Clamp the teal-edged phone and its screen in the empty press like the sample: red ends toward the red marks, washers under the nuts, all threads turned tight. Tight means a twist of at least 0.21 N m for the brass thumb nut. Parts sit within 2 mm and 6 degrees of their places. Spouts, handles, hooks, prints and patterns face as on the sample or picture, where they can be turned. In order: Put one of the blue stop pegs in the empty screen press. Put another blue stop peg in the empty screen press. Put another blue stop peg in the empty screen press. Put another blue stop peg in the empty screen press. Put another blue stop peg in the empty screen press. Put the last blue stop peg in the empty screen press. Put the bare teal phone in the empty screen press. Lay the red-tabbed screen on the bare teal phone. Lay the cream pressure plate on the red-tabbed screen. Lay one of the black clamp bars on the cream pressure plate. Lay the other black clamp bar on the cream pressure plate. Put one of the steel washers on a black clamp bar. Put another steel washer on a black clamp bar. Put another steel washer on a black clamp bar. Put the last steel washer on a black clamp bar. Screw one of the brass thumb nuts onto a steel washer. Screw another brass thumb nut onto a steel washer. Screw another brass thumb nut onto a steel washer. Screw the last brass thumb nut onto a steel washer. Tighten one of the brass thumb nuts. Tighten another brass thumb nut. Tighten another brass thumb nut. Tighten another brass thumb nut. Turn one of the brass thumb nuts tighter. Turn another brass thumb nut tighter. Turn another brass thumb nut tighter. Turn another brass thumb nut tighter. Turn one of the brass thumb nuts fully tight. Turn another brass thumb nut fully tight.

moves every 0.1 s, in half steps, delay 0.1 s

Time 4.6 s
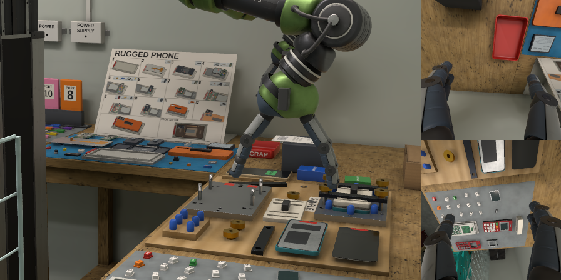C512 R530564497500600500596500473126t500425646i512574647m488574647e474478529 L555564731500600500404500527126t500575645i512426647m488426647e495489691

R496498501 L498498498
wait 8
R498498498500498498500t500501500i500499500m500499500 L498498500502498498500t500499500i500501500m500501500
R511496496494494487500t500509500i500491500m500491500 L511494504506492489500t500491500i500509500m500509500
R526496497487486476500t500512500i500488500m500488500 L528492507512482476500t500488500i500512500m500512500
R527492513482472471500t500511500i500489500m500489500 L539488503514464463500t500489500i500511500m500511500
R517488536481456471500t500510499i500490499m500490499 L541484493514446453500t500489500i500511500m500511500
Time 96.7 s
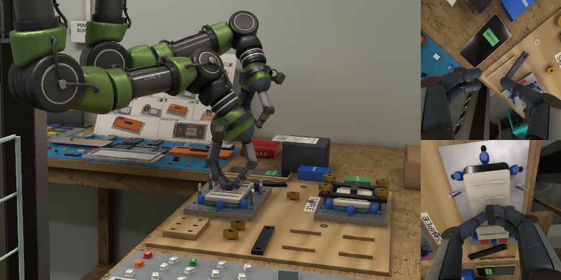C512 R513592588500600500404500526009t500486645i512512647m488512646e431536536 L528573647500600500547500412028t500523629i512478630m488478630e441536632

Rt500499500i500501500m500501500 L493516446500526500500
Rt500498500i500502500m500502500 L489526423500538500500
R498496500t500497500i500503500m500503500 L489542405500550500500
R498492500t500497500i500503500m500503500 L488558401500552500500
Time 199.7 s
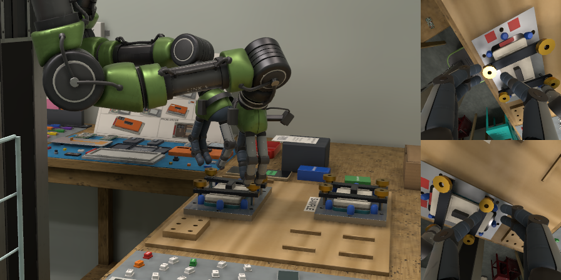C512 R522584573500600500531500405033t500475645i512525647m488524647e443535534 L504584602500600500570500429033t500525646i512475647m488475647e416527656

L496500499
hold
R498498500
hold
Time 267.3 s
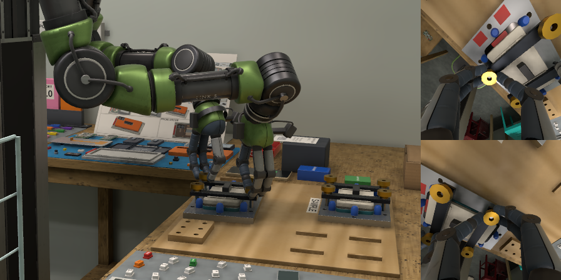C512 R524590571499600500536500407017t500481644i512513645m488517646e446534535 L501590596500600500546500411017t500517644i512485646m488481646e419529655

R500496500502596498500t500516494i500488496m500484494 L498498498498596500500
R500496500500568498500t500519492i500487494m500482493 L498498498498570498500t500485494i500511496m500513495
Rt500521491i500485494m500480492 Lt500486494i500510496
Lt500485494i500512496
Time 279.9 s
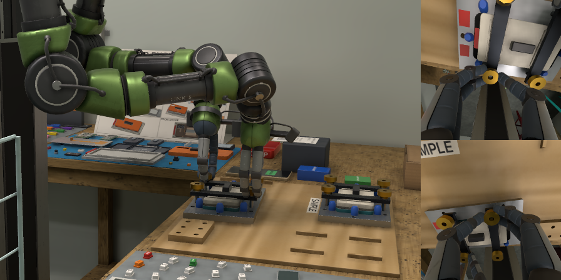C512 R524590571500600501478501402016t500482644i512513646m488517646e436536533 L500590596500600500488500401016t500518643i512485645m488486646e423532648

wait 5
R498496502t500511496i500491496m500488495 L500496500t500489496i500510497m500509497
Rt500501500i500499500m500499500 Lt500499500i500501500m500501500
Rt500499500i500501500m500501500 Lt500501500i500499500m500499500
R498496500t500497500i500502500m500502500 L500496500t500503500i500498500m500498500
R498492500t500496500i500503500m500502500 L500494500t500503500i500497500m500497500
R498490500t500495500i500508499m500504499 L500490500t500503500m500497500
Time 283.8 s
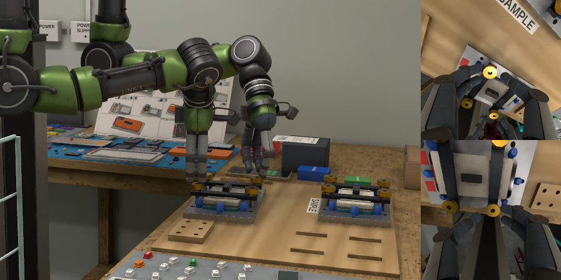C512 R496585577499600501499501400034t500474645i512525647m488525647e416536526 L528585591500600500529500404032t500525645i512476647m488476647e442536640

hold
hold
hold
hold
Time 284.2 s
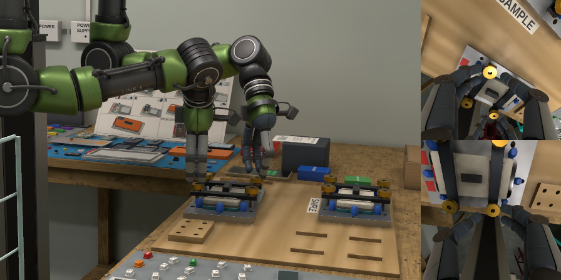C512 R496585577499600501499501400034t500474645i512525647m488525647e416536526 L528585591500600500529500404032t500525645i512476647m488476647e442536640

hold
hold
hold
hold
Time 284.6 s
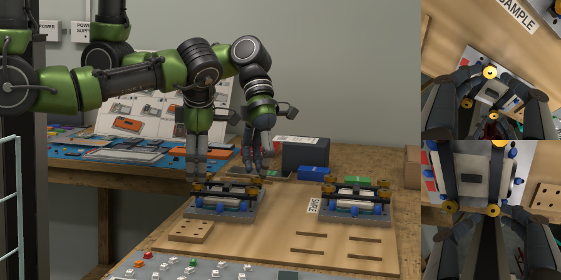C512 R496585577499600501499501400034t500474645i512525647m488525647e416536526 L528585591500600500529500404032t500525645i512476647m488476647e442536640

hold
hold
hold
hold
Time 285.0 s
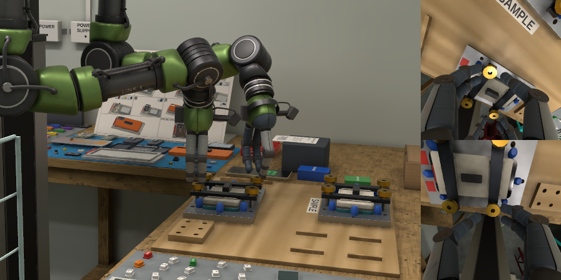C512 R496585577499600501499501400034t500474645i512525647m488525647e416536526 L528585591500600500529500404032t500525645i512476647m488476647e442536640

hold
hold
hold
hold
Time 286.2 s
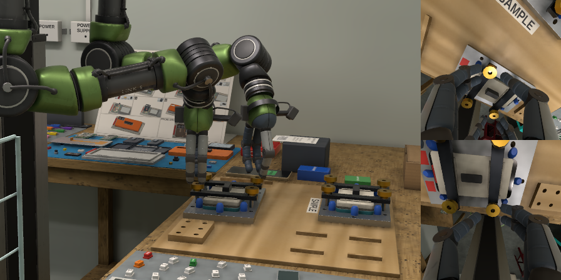C512 R496585577499600501499501400034t500474645i512525647m488525647e416536526 L528585591500600500529500404032t500525645i512476647m488476647e442536640

hold
hold
hold
hold
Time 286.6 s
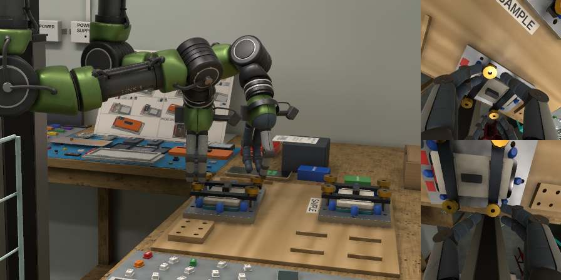C512 R496585577499600501499501400034t500474645i512525647m488525647e416536526 L528585591500600500529500404032t500525645i512476647m488476647e442536640

hold
hold
hold
hold
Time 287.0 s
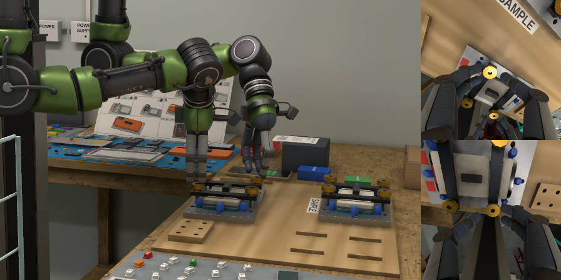C512 R496585577499600501499501400034t500474645i512525647m488525647e416536526 L528585591500600500529500404032t500525645i512476647m488476647e442536640

hold
hold
hold
hold
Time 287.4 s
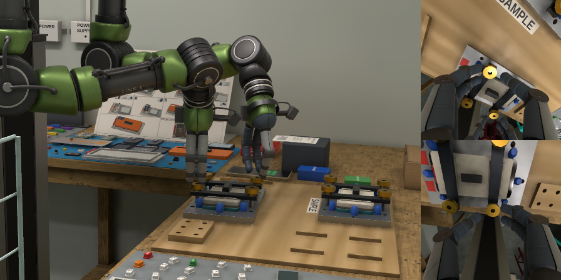C512 R496585577499600501499501400034t500474645i512525647m488525647e416536526 L528585591500600500529500404032t500525645i512476647m488476647e442536640

hold
hold
hold
hold
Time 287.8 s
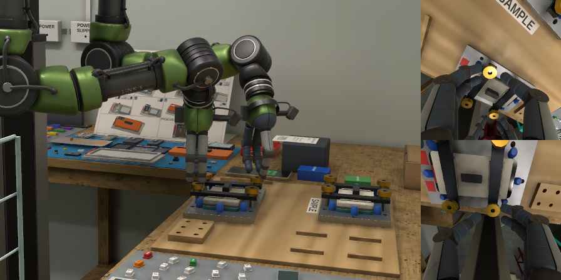C512 R496585577499600501499501400034t500474645i512525647m488525647e416536526 L528585591500600500529500404032t500525645i512476647m488476647e442536640

hold
hold
hold
hold
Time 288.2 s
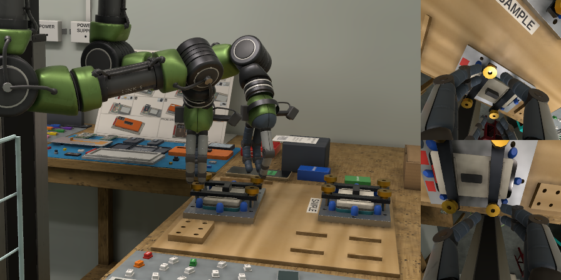C512 R496585577499600501499501400034t500474645i512525647m488525647e416536526 L528585591500600500529500404032t500525645i512476647m488476647e442536640

hold
hold
hold
hold
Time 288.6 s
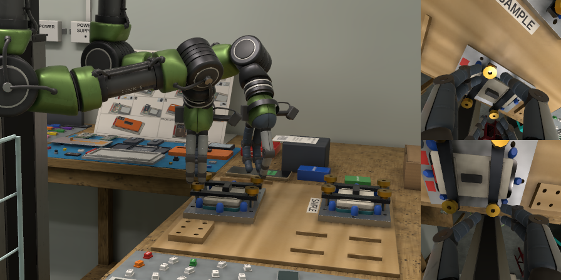C512 R496585577499600501499501400034t500474645i512525647m488525647e416536526 L528585591500600500529500404032t500525645i512476647m488476647e442536640

hold
hold
hold
hold
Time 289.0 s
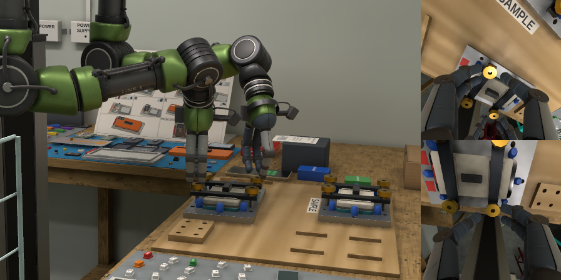C512 R496585577499600501499501400034t500474645i512525647m488525647e416536526 L528585591500600500529500404032t500525645i512476647m488476647e442536640

R500508498500500498500 L496508499
R501516496 L496516499
R501524496 L496524499500498500500
R500524498t500504500i500495500m500495500 L496522501t500497500i500504500m500504500
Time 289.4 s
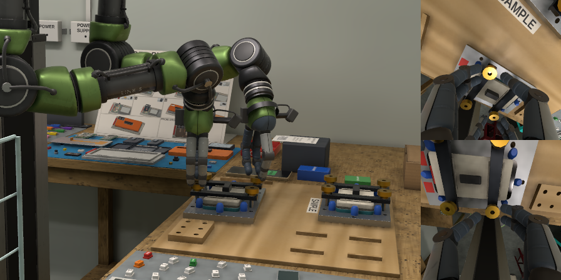C512 R496587576500600500499500400034t500474645i512525647m488525647e416536526 L527587591500600500529500404032t500525645i512476647m488476647e442536640

R498518500t500510500i500489500 L498516500t500490500i500505500m500505500
Ri500494500m500494500 L498508500m500505500
Rt500504500i500494500m500494500 Lt500496500i500505500m500505500
Ri500499500m500494500 Lt500502500i500505500m500505500
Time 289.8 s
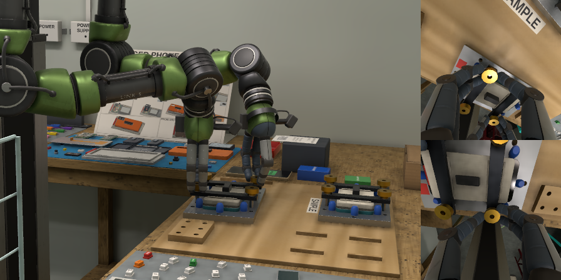C512 R496589576500600500499500400021t500482646i512519647m488520647e416536526 L527589591500600500530500405021t500518645i512480647m488480647e442536640

Rt500505498i500495498m500496498 Lt500499500i500501500m500501500
Rt500515494i500488495m500491496 Lt500489496i500506497m500506497
Rt500523489i500482492m500485493 Lt500480492i500513495m500512495
R498500500500506500500t500520491i500483494 L498500500500506500500t500475488i500518493m500517493
R498498498500532500500m500486495 L496498501500536500500
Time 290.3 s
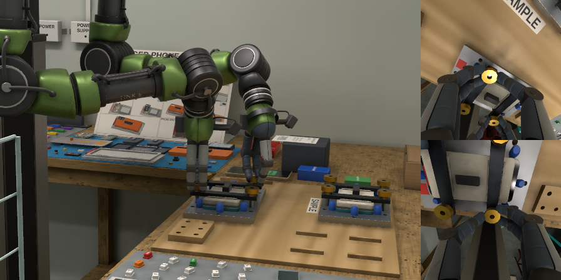C512 R496590576500600500499500400017t500483644i512517646m488517646e416536526 L527590591500600500530500405017t500517645i512482646m488483646e442536640

R498498498500562498500t500518493i500485495m500487496 L496498501500568500500m500517493
R498498498500582500500t500517493i500486495m500488496 L496498501500594500500
R500498498500592500500t500519492i500484494m500487495 L496498501500604500500m500516494
R500498498500596500500t500522490i500483493m500485494 L496498503500608500500
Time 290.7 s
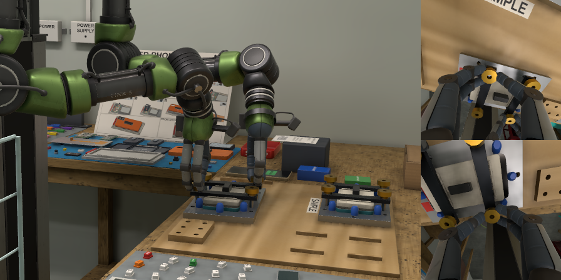C512 R496590576500600500466500406017t500483645i512516646m488517646e412536524 L527590591500600501493501400016t500516644i512483646m488484646e446537638

R500498500502592498500t500518493i500486495m500488496 L496498503498604500500t500483493i500512496m500512496
R498498500502562498500t500506498i500495499m500496499 L498498502498572502500t500494498i500504499m500504499
R498498500502522498500t500499500i500501500m500501500 L498498500498530502500t500501500i500499500m500499500
R496498501500466498500t500498500i500502500m500502500 L498498500500480500500t500502500i500498500m500498500
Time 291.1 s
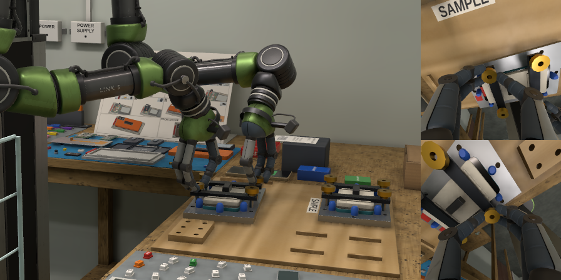C512 R497590576500600500429500429017t500483645i512516647m488517646e409535521 L527590591501600500447500415017t500517644i512483646m488483646e455537635

R496500501498420500500t500497500i500503500m500503500 L500498500500442500500t500502500i500497500m500497500
R496500501498388500500i500503500 L500498500500416500500
R498498502500374500500m500502500 L500498500500402500500
R498498502504400499500 L500500500500398500500
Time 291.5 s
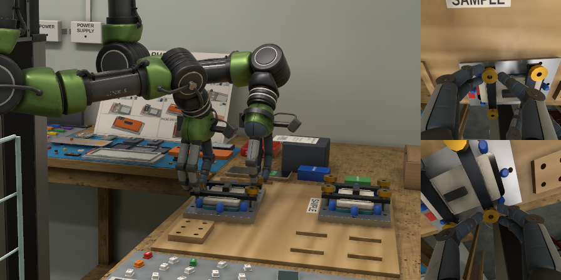C512 R496590576500600499464499407025t500478645i512520647m488520647e411536523 L527590591500600500474500403023t500520645i512479646m488480646e451537636

R500496502504442499500t500499500i500497500m500498500 L500500500500400498500t500502500i500502500m500502500
Ri500495500m500495500 L500498500498424498500i500504500m500504500
R498498500500494500500i500495500 L498498498498456498500
Ri500499499m500498500 Li500504500m500499500
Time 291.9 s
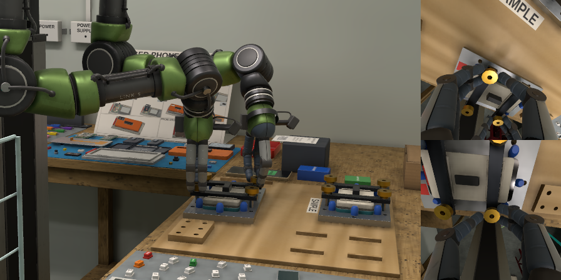C512 R496589576500600500498500400024t500478645i512519647m488518647e415536526 L527590591500600500526500403023t500522645i512481646m488481646e443536639

Rt500505499i500495498m500497499 L498498498t500498500i500502500m500502500
Rt500513496i500489496m500491497 Lt500489497i500509497m500509497
Rt500521491i500483493m500485493 Lt500480492i500516494m500516494
Rt500521490i500481492m500483492 Lt500479490i500518492m500519492
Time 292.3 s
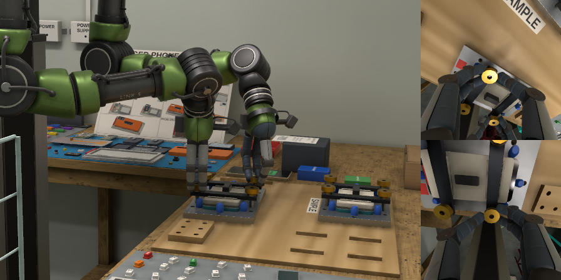C512 R496590576500600500499500400018t500482644i512517646m488516646e416536526 L527590591500600500530500405019t500518644i512482647m488482646e442536640

R498498500500502500500t500521491i500480493m500482493 L498498500500504500500t500479490i500519492m500519492
R498498500500524500500t500520491 L496498501500528500500m500519493
R500498500500556500500 L496498501500562500500t500485494i500515495m500515495
R500498500500580498500i500481492 L496498501500590500500t500487496i500512496m500512496
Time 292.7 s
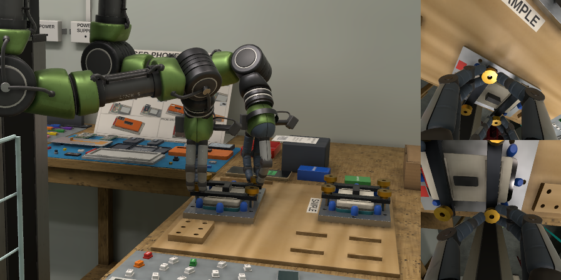C512 R496590576500600500492500400016t500483644i512516646m488515646e415536526 L527590591500600500522500402016t500517643i512484646m488484646e442536640

R500498500502592498500 L496498501500604500500
R500498498502594498500 L496498501500608500500t500484494i500514495m500514495
R500498500502594498500 L496498499500606500500t500481492i500516494m500515494
R500498500502570498500 L498498498498580500500t500484493i500514495m500513495
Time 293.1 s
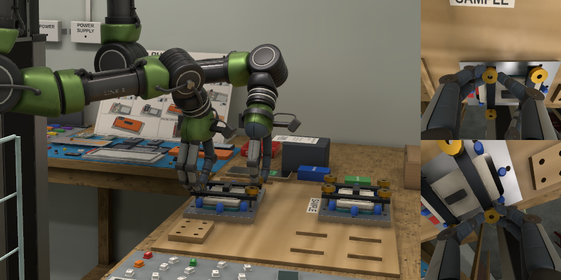C512 R496590576500600499443499418016t500482644i512516646m488515646e410536523 L527590591500600500465501407016t500518644i512484646m488485646e450537636

R500498500502540498500 Lt500482492i500516494m500514494
Lt500484493i500514494m500513495
Lt500482492i500516493m500515494
Lt500480491i500518493m500517493
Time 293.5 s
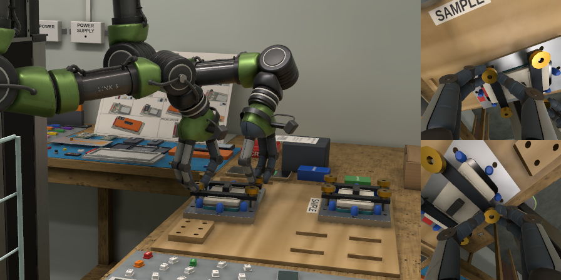C512 R496590576500600500425500434016t500483644i512516646m488515646e409535521 L527590591500600499441500419016t500517644i512484646m488484646e456537634

hold
hold
hold
L498498500500502500500
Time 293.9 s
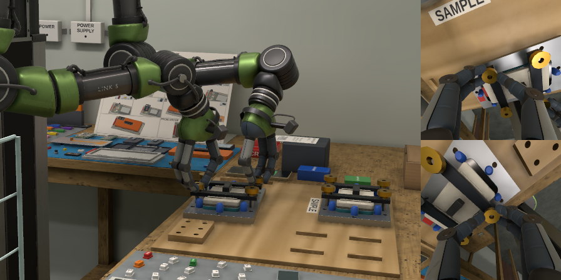C512 R497590576500600500425500434016t500483644i512516646m488515646e409535521 L527590591500600500441500419016t500517644i512484646m488484646e456537634

hold
hold
hold
hold
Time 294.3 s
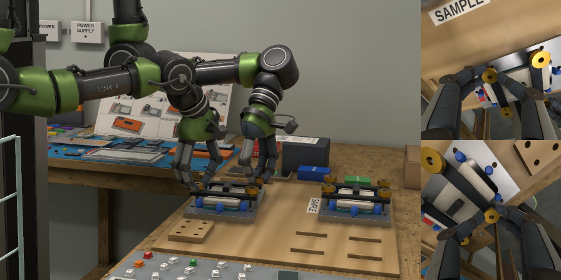C512 R497590576501600500425500434016t500483644i512516646m488515646e409535521 L527590591500600500440500420016t500517644i512484646m488484646e456537634

hold
hold
hold
hold
hold
hold
hold
hold
Lt500481492i500517494m500516494
Lt500487495i500512496m500512496
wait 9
Rt500519492
hold
hold
hold
hold
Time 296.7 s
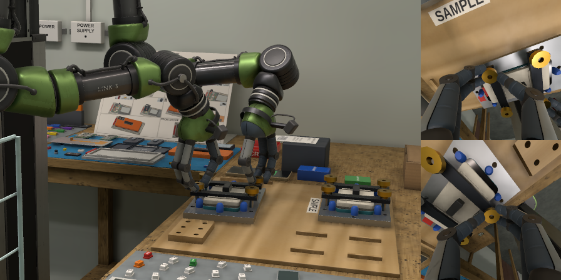C512 R496590576501600500425500434016t500482644i512516646m488515646e409535521 L527590591500600500440500420016t500517644i512484646m488484646e456537634

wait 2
R498498500500496500500t500510497i500490497m500491497 L498498500500496500500t500493498i500506498m500506498
R498498500500486500500t500501500i500499500m500499500 L498498500500488500500t500499500i500501500m500501500
R498498500500454500500t500499500i500501500m500502500 L498498500500462500500t500501500i500499500m500499500
R498500500500416500500t500498500i500503500m500503500 L498498498500436500500t500503500i500497500m500497500
R496500501500386500500t500498499 L498498500500414500500
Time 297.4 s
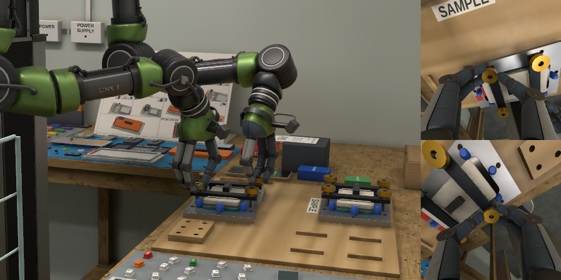C512 R496590576500600500435500424020t500480644i512518647m488517646e409535521 L527590591500600500450500413020t500519645i512482647m488482647e455537635

R496500503500372500500 L498498500500402500500
R497498505502400500500 L500498500500398500500
R498498502502440500500t500497501i500497500m500498500 L500498500500400498500t500500501i500503500m500502500
Rt500499501i500497499 L500498498498424498500t500497501i500505500m500505500
